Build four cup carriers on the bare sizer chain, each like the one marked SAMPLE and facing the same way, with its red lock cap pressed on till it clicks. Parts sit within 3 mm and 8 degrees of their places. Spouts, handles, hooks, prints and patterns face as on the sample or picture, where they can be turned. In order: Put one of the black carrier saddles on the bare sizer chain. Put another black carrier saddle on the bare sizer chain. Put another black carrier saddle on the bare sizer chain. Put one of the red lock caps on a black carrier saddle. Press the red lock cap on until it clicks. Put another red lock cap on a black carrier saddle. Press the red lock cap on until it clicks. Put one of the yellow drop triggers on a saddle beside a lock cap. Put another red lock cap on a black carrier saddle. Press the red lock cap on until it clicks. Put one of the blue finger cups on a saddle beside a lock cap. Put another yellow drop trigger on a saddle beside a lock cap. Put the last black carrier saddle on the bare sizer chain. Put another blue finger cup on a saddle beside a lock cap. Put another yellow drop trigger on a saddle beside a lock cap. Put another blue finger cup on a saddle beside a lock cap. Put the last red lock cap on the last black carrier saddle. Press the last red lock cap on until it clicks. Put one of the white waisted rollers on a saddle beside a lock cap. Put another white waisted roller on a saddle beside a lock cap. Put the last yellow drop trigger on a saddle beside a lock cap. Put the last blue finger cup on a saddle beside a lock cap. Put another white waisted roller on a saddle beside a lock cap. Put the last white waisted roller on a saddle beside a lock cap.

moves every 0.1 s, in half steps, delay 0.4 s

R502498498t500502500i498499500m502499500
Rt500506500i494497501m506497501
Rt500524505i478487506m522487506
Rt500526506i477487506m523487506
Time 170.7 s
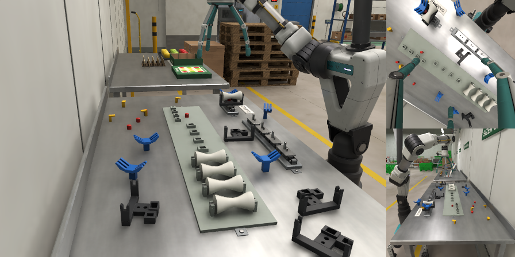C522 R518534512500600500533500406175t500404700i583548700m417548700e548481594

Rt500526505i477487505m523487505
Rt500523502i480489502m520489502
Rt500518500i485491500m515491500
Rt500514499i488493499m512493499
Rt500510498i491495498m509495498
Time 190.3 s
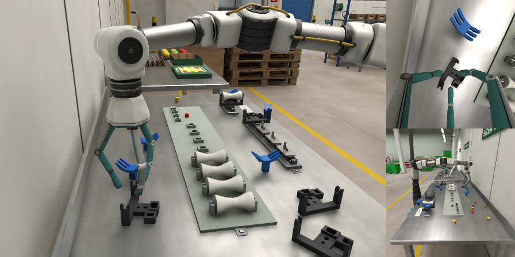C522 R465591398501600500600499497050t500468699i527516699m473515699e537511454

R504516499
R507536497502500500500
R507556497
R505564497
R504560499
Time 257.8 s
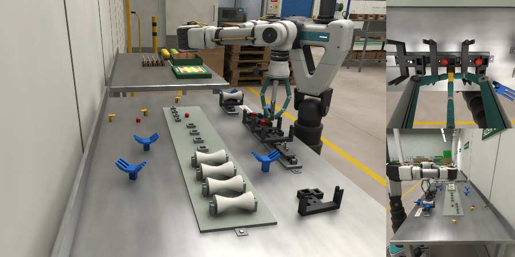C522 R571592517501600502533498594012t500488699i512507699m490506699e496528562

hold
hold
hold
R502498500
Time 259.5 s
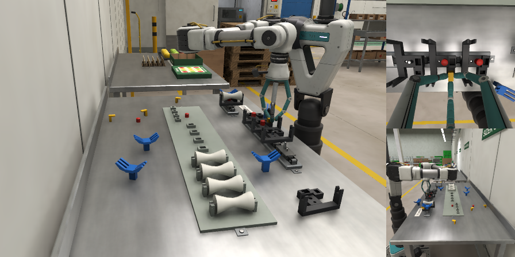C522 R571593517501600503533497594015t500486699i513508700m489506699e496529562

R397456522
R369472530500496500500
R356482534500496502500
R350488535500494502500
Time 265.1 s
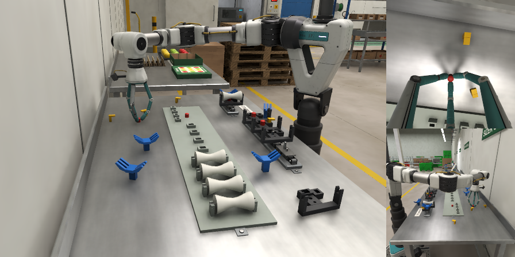C522 R444605544500600500519500598014t500486700i512507700m488507700e490531621

R544446481500510500500
R575444468500520500500
R606448454500530500500
R625452445500538500500
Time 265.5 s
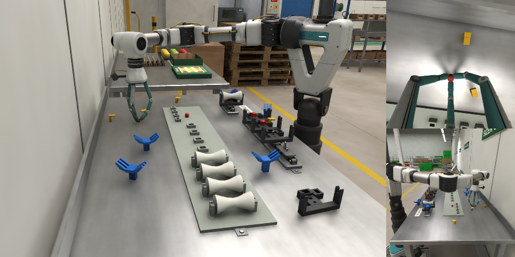C522 R444604544500600500519500598012t500488699i511507699m489507699e490531621

R637456439500546500500
R641458437500552500500e494490475
R643460436500558498500
R643460438500562498500
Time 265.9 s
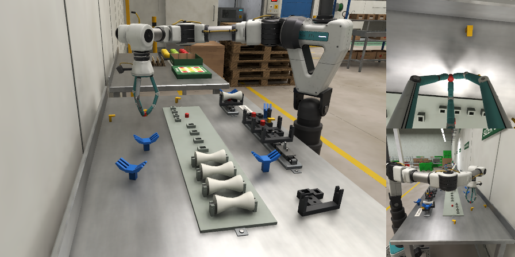C522 R453596540500600500527500596012t500488699i511507699m489507699e490529621

R645462438500566498500
R643464438500568498500
R645466438500570498500
R645468436500572498500
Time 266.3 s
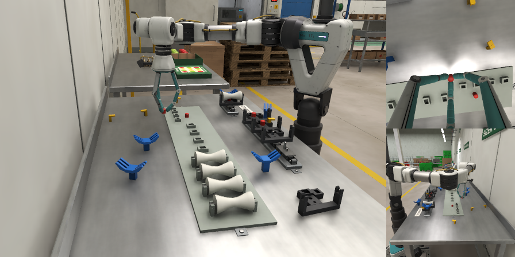C522 R474590530499600500551501586012t500488699i511507699m489507699e489527618

R645470436500572500500e497488412
R645472436500572500500
R645474436500572500500
R645476436500570498500
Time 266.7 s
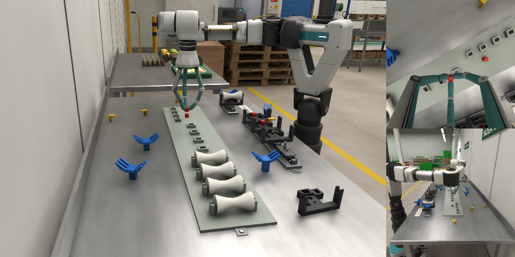C522 R496585521500600500578500563012t500488699i511507699m489507699e488526608

R647478436500568498500
R647480436500564498500
R647488436500560500500
R645500438500556500500
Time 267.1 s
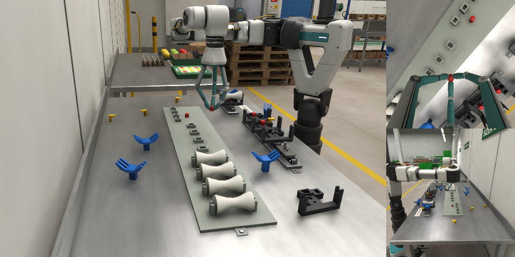C522 R518580511499600500596501529012t500488699i511507699m489507699e488524592

R638522441498548500500
R627544445498542498500
R601554457498530498500
R572552470500520500500
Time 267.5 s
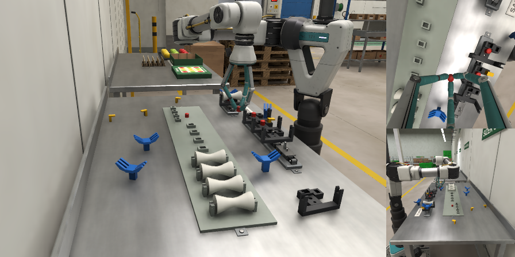C522 R540578500500600500600500495012t500488699i511507699m489507699e492522572

R542536483
hold
hold
hold
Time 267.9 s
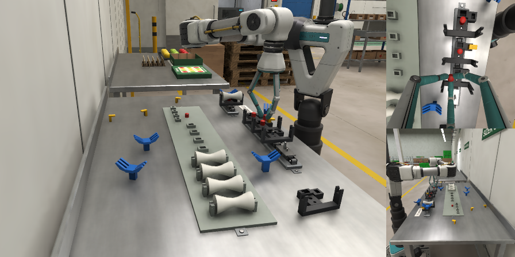C522 R560583492500600500596500471012t500488699i511507699m489507699e500524554

R504498501
R504498501
hold
R504504501
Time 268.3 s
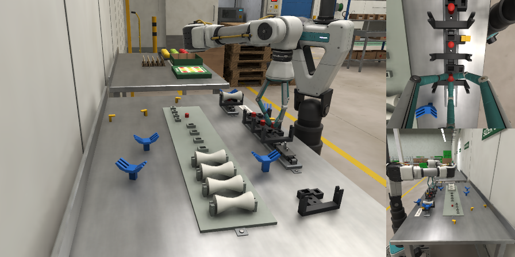C522 R565588489500600500594500467012t500488699i511507699m489507699e502526550

R504510499
R502514498
R502514498
R502516500498500498500
R502516502t500506498i491495496m510493496
R502516502496500497500
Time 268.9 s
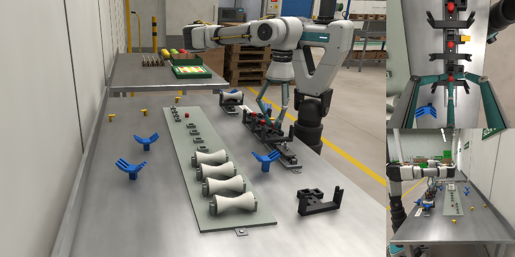C522 R565588489500600500594500467012t500488699i511507699m489507699e502527550

R502512502
R502508500498500498500
hold
hold
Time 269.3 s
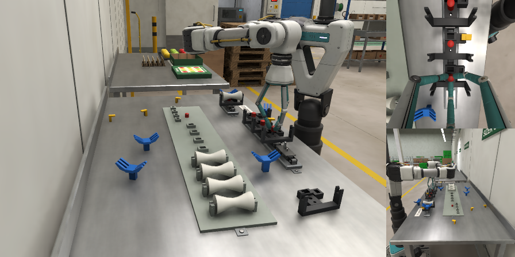C522 R565591489501600500594499467012t500488699i511507699m489506699e502529551

hold
hold
hold
hold
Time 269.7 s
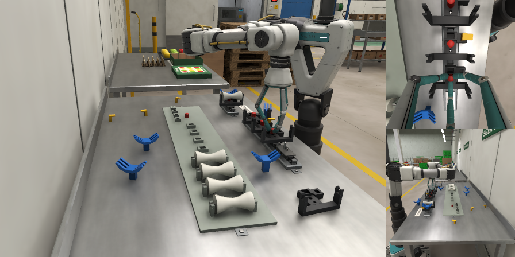C522 R565593489502600499594498467012t500487699i511506698m489506699e501530552

R502500500
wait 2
Rt500503499i496497499m505497498
Rt500499500i499500500m500500501
Ri501501500m499500500
R504496501t500499500i501501500m499501500
R504490501t500498500i502501500m498501499
R504480501t500498500
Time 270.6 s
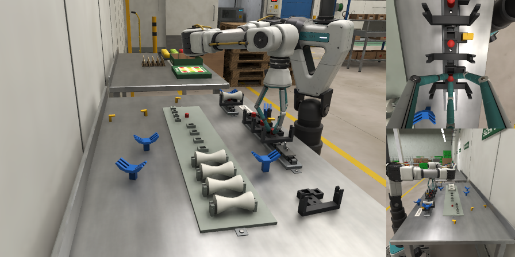C522 R565593489502600499594498467013t500487699i512506699m489506699e501530552

R504476501502500502500m498501500
R504474499503500505500t500499500m498501500
R504480499t500499500i501501500
Rt500499500m499501500
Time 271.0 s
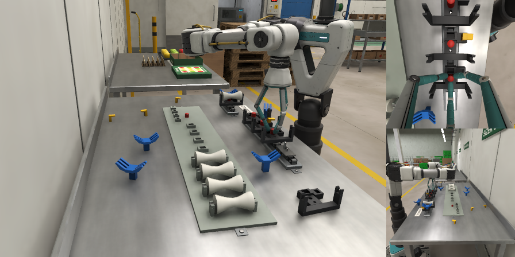C522 R565592490502600499594498467018t500485699i513508699m487507699e501530552

Ri501501500
hold
hold
Rt500502501i498498501m502499501
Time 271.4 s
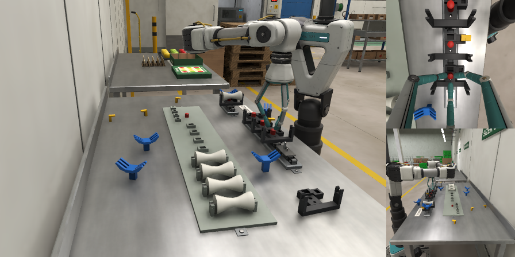C522 R565589489500600500594500467021t500483699i514508699m485508699e502528551

hold
Rt500502501m502499501
Rt500502500i497499500m503498500
Rt500503500i497499500m503498500
Rt500503500i497498500m504498500
Rt500503500i497498500m504498500
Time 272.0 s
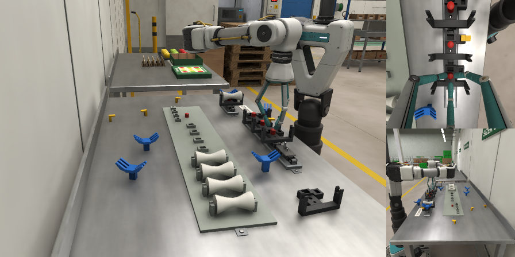C522 R565589490500600500594500467019t500484700i514508700m486508700e502527551

Rt500504500i497498500m504498499
Rt500504500i496498500m504498499
Rt500504499
hold
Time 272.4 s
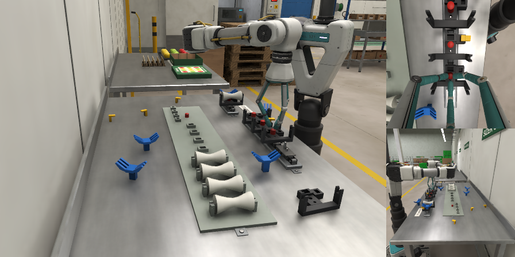C522 R565589490500600500594500467012t500487700i510506700m489506700e502527551

hold
R504506501
R504514501
R504524501
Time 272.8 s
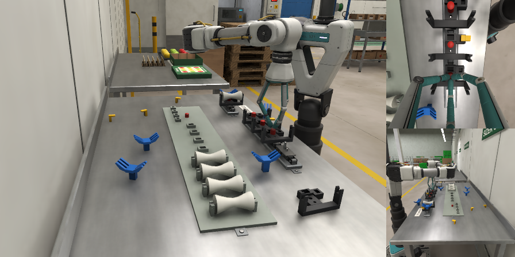C522 R565589490500600500594500467001t500493699i506504700m494504700e502527551

R502532500
R502536500
R502544500t500501501
R500546500
Rt500501501
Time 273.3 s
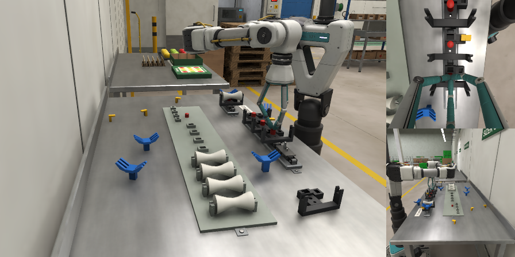C522 R565591490500600500594500467002t500493699i506504700m494504699e502528551

hold
hold
R502534498
R502522500
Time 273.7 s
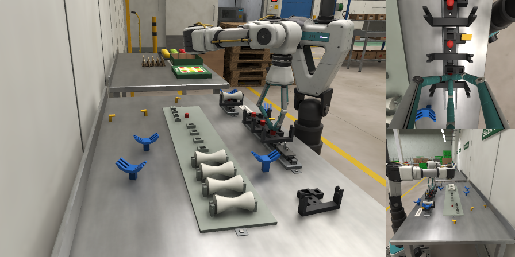C522 R565591490500600499594500467002t500493699i507504699m494504699e502529551

R502512500
R502504500
R502502500
hold
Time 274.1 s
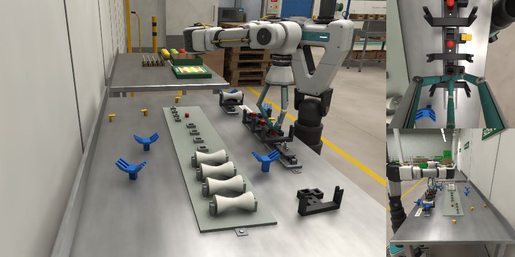C522 R565591490500600499594500467002t500493698i507504699m494504698e502529551

hold
hold
R498482500
R486460498500498500500i500500499m500500499
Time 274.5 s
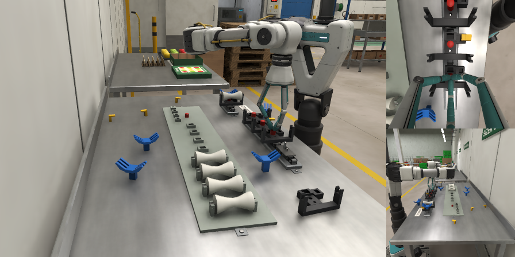C522 R565591490500600500594500467002t500493699i507504700m494504699e502529550

R454438494500490500500t500499500i501501500m499501500
R419432490500480500500t500493500i506503500m494503500
R383444486500470500500t500487500i510506500m489506500
R359462481500460500500t500484500i514507500m486508500
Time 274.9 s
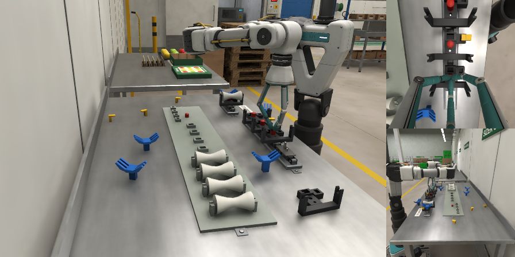C522 R565591490500600500594500467002t500493700i506504700m494504700e502529551

R349480480500452500500t500483500i515508500m485509500
R343492479500446502500t500484500i515508500m485508500
R343500479500442502500m490505500
R341506478500438502500m495502500
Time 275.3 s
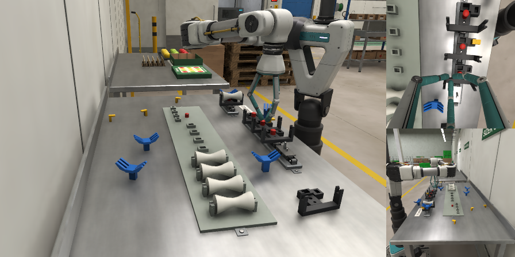C522 R555582488500600500597500475014t500486700i512507700m488507699e499524555

R343510479500436502500
R341514478498434502500
R343516479498434502500
R343520479498436502500
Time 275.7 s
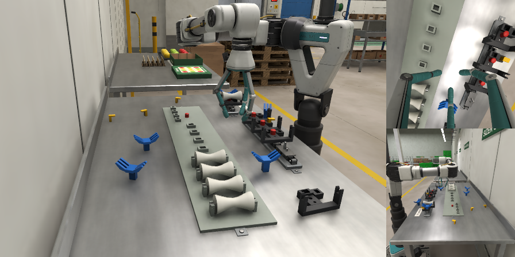C522 R530579485501600500600499502055t500466700i529517700m470517699e495523564

R343522479500440502500
R345526479500444502500
R347528479500448502500
R353528480498454502500
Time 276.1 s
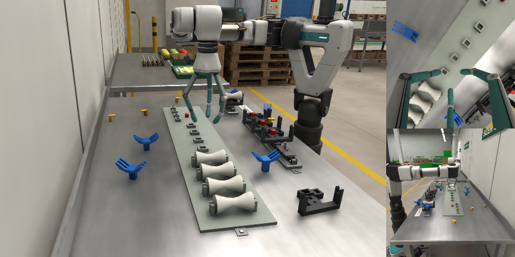C522 R505582481501600500594499535058t500465700i531518700m469517699e494523568

R377526485497466504500
R407522488497476504500
R446512493499486504500
R474506497
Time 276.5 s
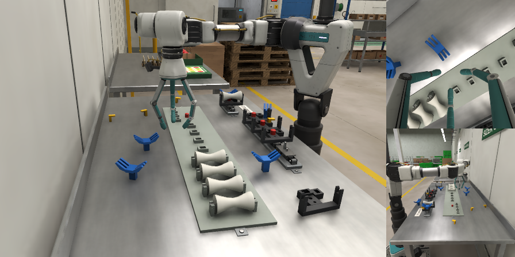C522 R481586478502600501578498562058t500465700i531518700m469517699e495523565

hold
hold
hold
hold
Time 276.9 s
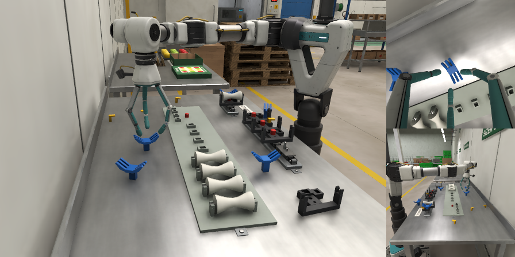C522 R464590475501600500568499574058t500465700i531518700m469517699e498523558

R504510501
R506522501
R506534503
R504540501
R504536501
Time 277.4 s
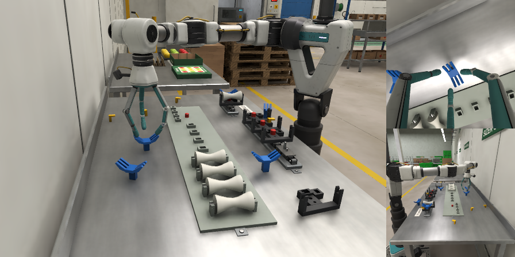C522 R462590475500600500567500575058t500465700i531518700m469517699e498523557

R504528501
R504516501
hold
hold
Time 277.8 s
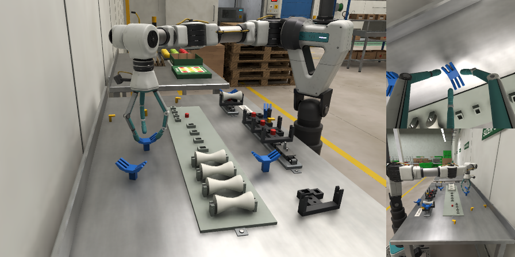C522 R462595475500600500567500575058t500465700i531518700m469517699e498526558

hold
hold
Rt500503500i497499500m502499500
Rt500509500i492496500m507496500
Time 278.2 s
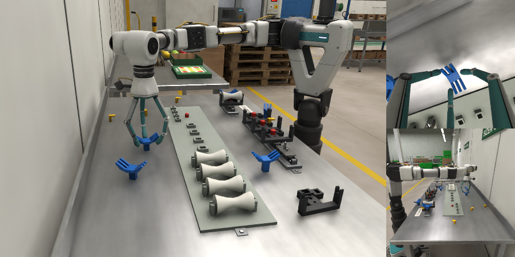C522 R462598475500600500567500574058t500465700i531518700m469517699e498527558

Rt500513500i489494500m510494500
Rt500513500i489494500m510494500
Rt500501499i498498499m501500500
Rt500503498i492494497m504499498
Rt500506497i487490495m509498497
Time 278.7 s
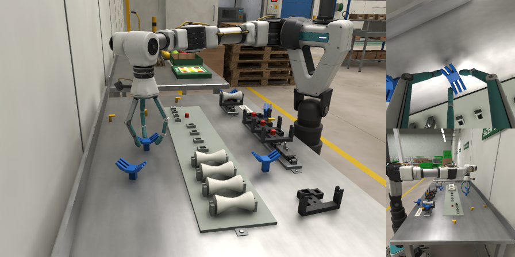C522 R462599475500600500567500574047t500471700i526515700m474515699e498528558

Ri487491496
R504494501t500508498i487491496
R504474501i488492497
R506452501t500507499m508500499
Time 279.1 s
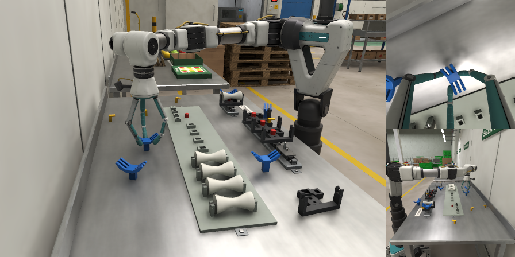C522 R462599475500600500567500574039t500475699i524514700m478511699e498528558

R521432508
R542426515
R578434530500502500500
R610446542
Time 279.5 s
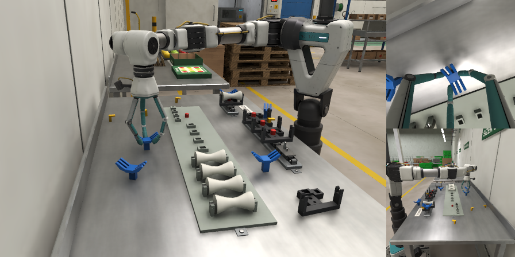C522 R462597475500600500567500574037t500477699i524514700m479511698e498527558

R635458550500504500500
R647464556500504500500t500505499i487491496m508500498e477494573
R652470559500506498500
R654472559500506498500
